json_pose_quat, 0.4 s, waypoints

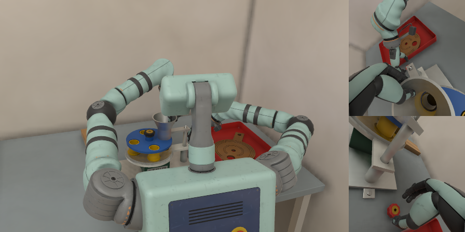R 593 -196 50, 0 0 -100, 66 75 0, 39, tips 13 14 104, 20 65 105, 6 65 105. L 545 -61 194, -16 31 -94, -29 89 35, 0, tips 14 -35 104, 21 -44 105, 6 -43 105. Base. Camera -572 301 812, 84 -28 -45, -29 -95 5
{"right": {"position": [0.593, -0.196, 0.050], "rotation": [0.002, -0.353, -0.936, -0.001], "gripper": 0.039, "thumb": [0.013, 0.014, 0.104], "index": [0.020, 0.065, 0.105], "middle": [0.006, 0.065, 0.105]}, "left": {"position": [0.545, -0.061, 0.194], "rotation": [0.056, 0.160, -0.971, -0.171], "gripper": 0.000, "thumb": [0.014, -0.035, 0.104], "index": [0.021, -0.044, 0.105], "middle": [0.006, -0.043, 0.105]}, "base": [0.000, 0.000, 0.000]}

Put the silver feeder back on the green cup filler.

{"right": {"position": [0.594, -0.195, 0.035], "rotation": [0.002, -0.349, -0.937, 0.003], "thumb": [0.013, 0.013, 0.104]}, "left": {"position": [0.545, -0.061, 0.191], "rotation": [0.056, 0.160, -0.970, -0.172], "thumb": [0.014, -0.036, 0.104], "index": [0.021, -0.043, 0.105], "middle": [0.006, -0.042, 0.105]}, "base": [0.000, 0.000, -0.001]}
